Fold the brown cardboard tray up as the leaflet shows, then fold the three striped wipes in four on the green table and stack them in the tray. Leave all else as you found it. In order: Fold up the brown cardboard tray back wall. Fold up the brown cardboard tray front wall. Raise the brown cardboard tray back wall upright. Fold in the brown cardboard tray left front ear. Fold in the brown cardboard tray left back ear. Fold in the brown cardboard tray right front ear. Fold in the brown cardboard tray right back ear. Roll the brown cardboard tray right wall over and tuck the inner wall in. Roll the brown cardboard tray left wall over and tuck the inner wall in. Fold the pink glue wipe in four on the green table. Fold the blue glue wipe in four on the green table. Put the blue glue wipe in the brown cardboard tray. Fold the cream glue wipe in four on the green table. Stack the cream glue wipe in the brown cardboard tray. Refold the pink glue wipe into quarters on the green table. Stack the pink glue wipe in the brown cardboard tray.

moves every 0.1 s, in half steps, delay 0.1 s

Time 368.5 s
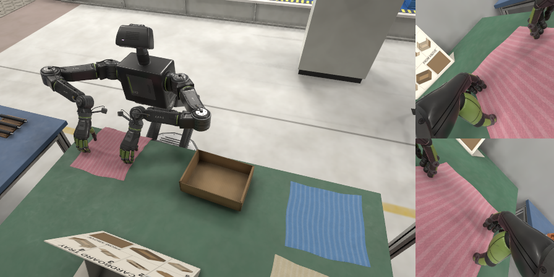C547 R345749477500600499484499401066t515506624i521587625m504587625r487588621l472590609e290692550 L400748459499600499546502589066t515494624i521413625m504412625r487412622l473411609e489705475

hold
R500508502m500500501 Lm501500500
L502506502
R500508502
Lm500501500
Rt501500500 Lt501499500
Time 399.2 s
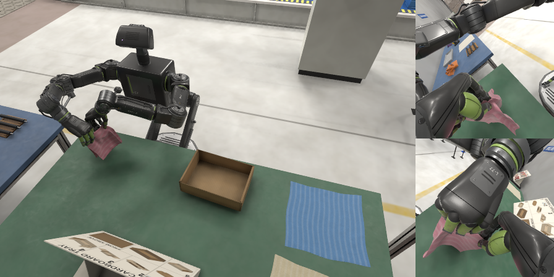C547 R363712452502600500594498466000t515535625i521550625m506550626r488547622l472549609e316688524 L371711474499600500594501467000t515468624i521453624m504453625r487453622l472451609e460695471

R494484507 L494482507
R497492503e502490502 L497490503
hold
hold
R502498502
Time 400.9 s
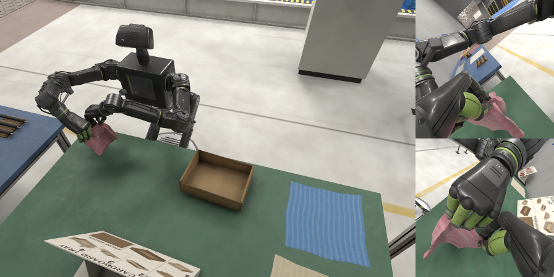C547 R358713457495600502594505467000t515535625i521550625m506550626r488547622l472549609e312686527 L366710478474596509591527468000t515467624i521453625m504453625r487453622l472451609e466703470

R508524500 L499516506509500522500
R510526500 L501520504506500518500
R513522499 L505524503503500513500
R515518497 L510528500504500511500
R519516496 L513528499504500509500
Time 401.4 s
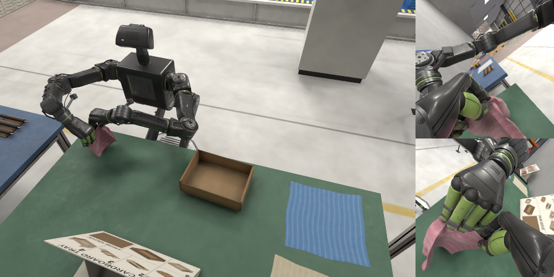C547 R360720456495600502594505467000t515535625i521550625m506550626r488547622l472549609e311690526 L365715479456588515583547470000t515467624i521453625m504453625r487453622l472451609e473716471

R522514494 L515524497502500509500e523528509
R526510495 L519520496501500506500e523520509
R526508495 L522518494502500502500e523516509
R526504493 L524514495e521508507
R526504493 L526512493
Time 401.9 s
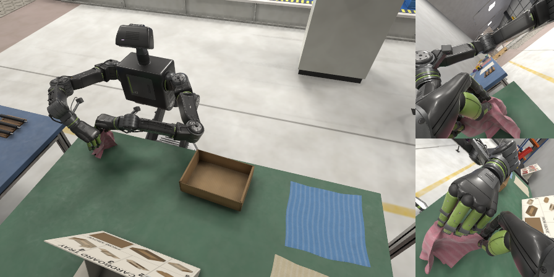C547 R366724454495600502594506467000t515535625i521550625m506550626r488547622l472549609e314692524 L370721478450585517580553472000t515467624i521453625m504453625r487453622l472451609e479723474

R526502493 L528506494
R526500493498500500500e519492490 L528504494
R528500494 L528504494
R526500493 L528502492
R528500494 L530500492
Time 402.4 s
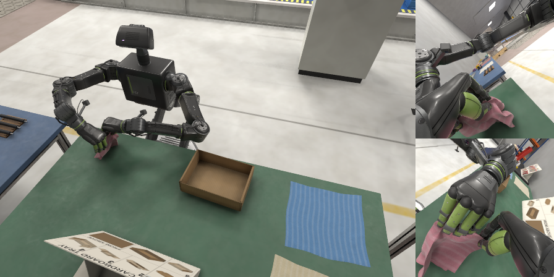C547 R374725452495600502594505467000t515535625i521550625m506550626r488547622l472549609e319691521 L377724475450585517580553472000t515467624i521453625m504453625r487453622l472451609e486725476

R526502493 L530500492
R526504495 L528502494
R524506495 L526504493
R524508495 L526504493
R522510494 L526508491498500498500
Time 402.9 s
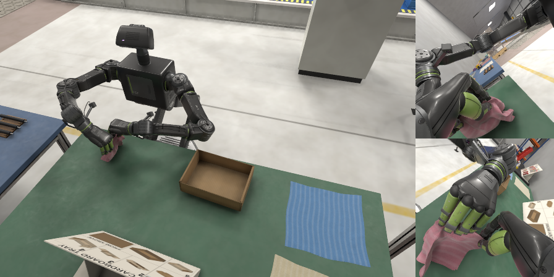C547 R381726449495600502594505467000t515535625i521550625m506550626r488547622l472549609e325692518 L385725473450585517580553472000t515467624i521453625m504453625r487453622l472451609e492726479

R524512495 L526512493
R522514494 L524512495499500496500
R521514496 L524512495
R521514496 L524514493
R521514496 L524516495498500498500
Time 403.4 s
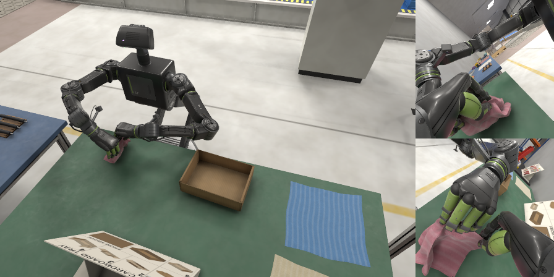C547 R387730447495600502594505467000t515535625i521550625m506550626r488547622l472549609e330694515 L393728470452586516581551472000t515467624i521453625m504453625r487453622l472451609e497727481

R519516496 L521516496499500496500
R517518496 L519518496499500496500e513494507
R519518496 L519520496499502496500
R519518496 L520520494497500495500
R517518496 L519518496497500493500
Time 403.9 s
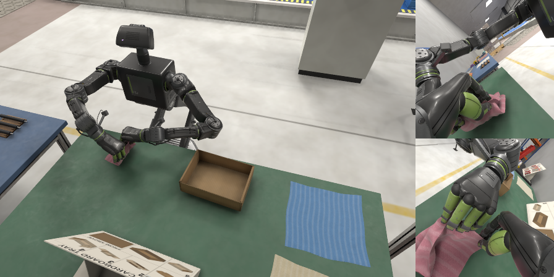C547 R393735445495600502594505467000t515535625i521550625m506550626r488547622l472549609e334696513 L399734468454588516583548471000t515467624i521453625m504453625r487453622l472451609e501727484

R517518498 L519518496
R517518498e520502492 L519520496499500496500
R519518496 L519520496497500493500
R519514496 L521518496498500491500
R521516496 L522518494498500491500
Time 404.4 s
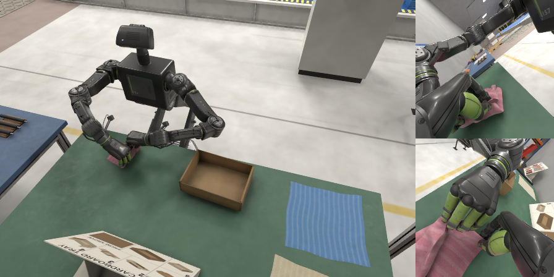C547 R398741443495600502594505467000t515535625i521550625m506550626r488547622l472549609e339698512 L405740466459590514585543470000t515467624i521453625m504453625r487453622l472451609e505727486

R519514496 L520516494497500493500
R515512497 L515512495497500493500
R511508498 L511508498
L506504501498500498500
R502500502 L502500502
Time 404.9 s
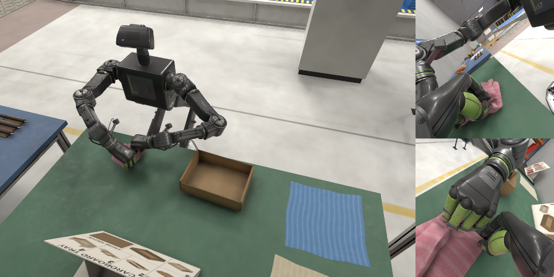C547 R403745442495600502594505467000t515535625i521550625m506550626r488547622l472549609e344701510 L410744464464593513587538469000t515467624i521453625m504453625r487453622l472451609e507727488

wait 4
R499496504
R497496503 L497498503
hold
hold
hold
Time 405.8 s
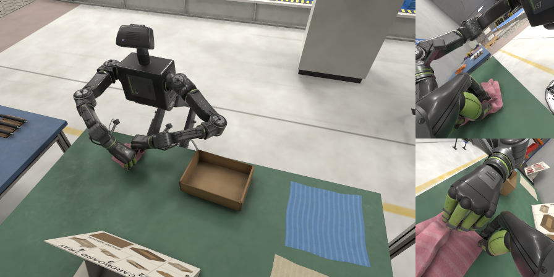C547 R403745442495600502594505467000t515535625i521550625m506550626r488547622l472549609e344701510 L410744464465593512587537469000t515467624i521453625m504453625r487453622l472451609e507727488

hold
R502498500 L504500501
R506500499 L508500500
R513502499 L513500497
R515504497 L515500495
R515506495 L517502496
R513504495 L515502495
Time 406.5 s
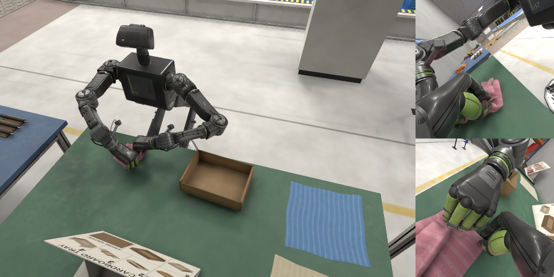C547 R406746441495600502594505467000t515535625i521550625m506550626r488547622l472549609e347701510 L413745463465593512587537469000t515467624i521453625m504453625r487453622l472451609e508727489

R511504498500502500500 L513502495
R508502500 L509500496
hold
L502498502
R500502502
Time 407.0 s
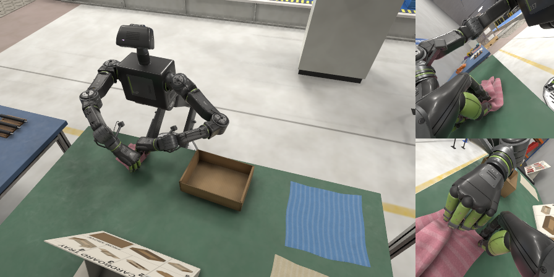C547 R409747440495600502594505466000t515535625i521550625m506550626r488547622l472549609e351702509 L416745462465593512587537469000t515467624i521453625m504453625r487453622l472451609e510727490

hold
Rt506543477i496475487 Lt506461480
Rt504531486i498486493m498495496r499507501l498506501 Lt504471488i498512494m501503497r500493501l499494501
Rt501505497i499507500m499513500r499518502l498516501 Lt501494498i500490501m500484501r499483501l498485501
Rt500486500i500522500m498522500r499528501l500525500 Lt500512501i499476501m500473502r499476500l499477501
Rt500481500i500524500m499519500r500519499 Lt499517501i496474500m500479499r500482500l501479499
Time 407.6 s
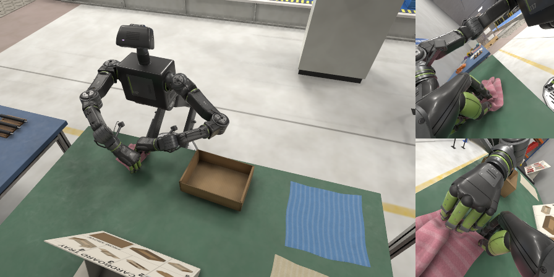C547 R409747440495600502594505466002t515538623i522554626m505557626r487559623l471559610e351702509 L416746462465593512587537469002t516463623i524448626m504445626r487442623l470441610e510727490

Rt499480501i499520499m499515499r501510498 Lt499519502i497479499m500485499r501491499
Rt500491500i499508499m500506499r501503499l501506499 Li499492500m500495499r501494499l502494499
Rt500498500i499501500
Lt500504500
Rt500501500
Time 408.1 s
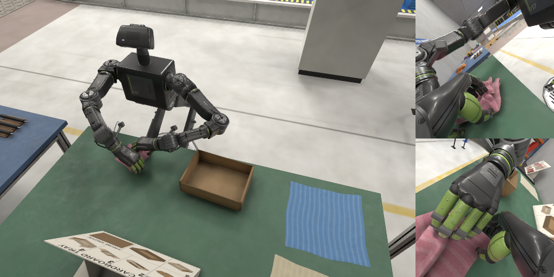C547 R409747440495600502594505466042t515518624i521575625m504575625r488574622l473577609e351702509 L416745462465593512587537469040t515480624i521425626m504425625r487426622l472423609e510727490

Rm500500501 Li500501500
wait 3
R500496502 Lt501504501
R500488502 L500494502500500498500
R500480502 L500486502499500496500
R498470502 L502476502497500493500
R493462503 L503468503496500491500t500498500
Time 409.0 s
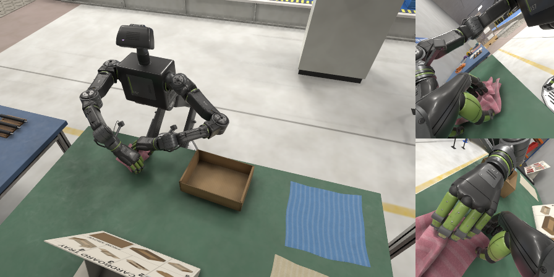C547 R409745439495600502594505466041t515519624i521575626m504575626r488574622l473577609e352701509 L416744462466593512588536469043t516484625i521426626m504425625r487425622l473423609e509726490

R485462505498504500500 L506466501496498489500
R476468507498510498500 L508468502496494489500t499497500
R470470508498512498500 L510468500496492489500
R470470508498512498500e461478510 L512468501498490489500
R470470508498512498500 L514470501498490489500
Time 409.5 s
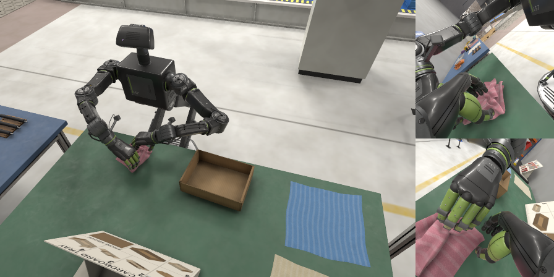C547 R404737440496600501592504461041t515519624i521575626m504575626r488574622l473577609e346697510 L419736461475596508592526471041t515481625i521426626m504425625r487425622l473423609e509721488

R470468508498512498500 L514470501496490489500
R469470510500510498500 L513470499496490489500
R470470508500510498500 L513468499496490489500e499474496
R470470508498512498500 L512468501499492487500
R472472508498512498500 L512470501498492489500
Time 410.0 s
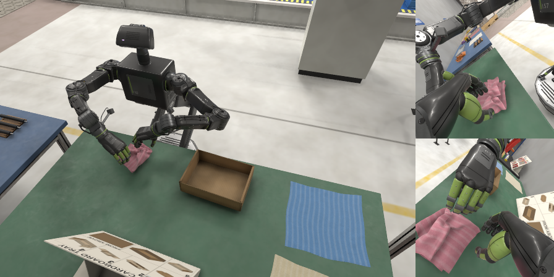C547 R396729441498600501587502452041t515519624i521575626m504575626r488574622l473577609e336692513 L423729460484599504597516480040t515481625i521426626m504425625r487425622l473423609e510716488

R476474507498508498500 L508476500498492491500
R482482506500506498500 L506482501497494493500
R489490504 L503490503
hold
hold
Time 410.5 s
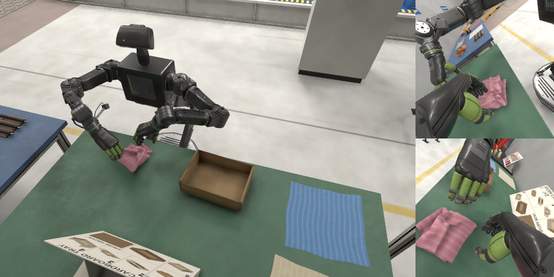C547 R391724443500600500584500445041t515519624i521575626m504575626r488574622l473577609e330689516 L426724460491600502599509485040t515481625i521426626m504425625r487425622l473423609e509712487

R501498504
hold
R497498503498502500500t500494500i500506500m500506500r500506500l500505500
R497498505498508500500t500487500i500513500m500513500r500513500l500510500 L500496498500496498500
R496500507500514500500 L503494495500490498500
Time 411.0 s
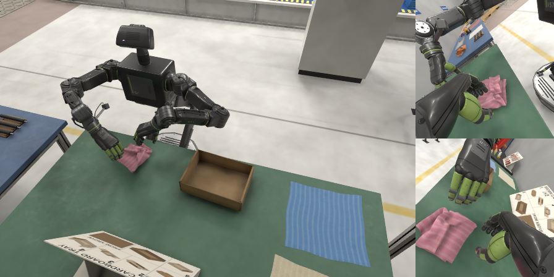C547 R391724443500600500583500445042t515518624i521576626m504576626r488576622l473578609e330689516 L426724460491600502599509485040t515481625i521426626m504425625r487425622l473423609e509712487

R495500513500522500500e481482512 L508494493500486498500
R493500515498528500500e476474517 L512492490498482498500
R492502517498532500500 L513490488498480498500
R492502517500532500500 L511492488500480498500
R493502515500532500500 L511492488501480496500
